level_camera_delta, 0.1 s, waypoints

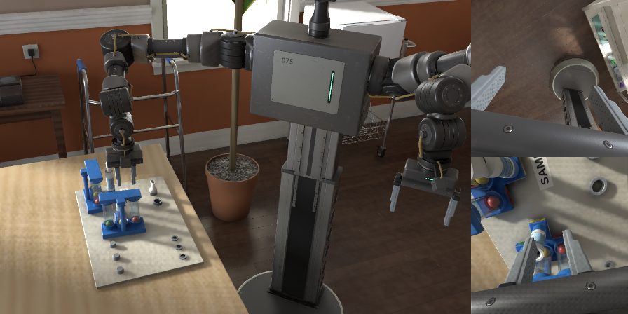R -322 949 1401, 0 100 0, 95 0 30, 36. L 453 713 961, 0 100 0, -92 0 39, 110. Base. Camera 1091, 2 52 86, 100 -4 0

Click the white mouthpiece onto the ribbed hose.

R535516564500500500500 L501500501500500500500 B500500500
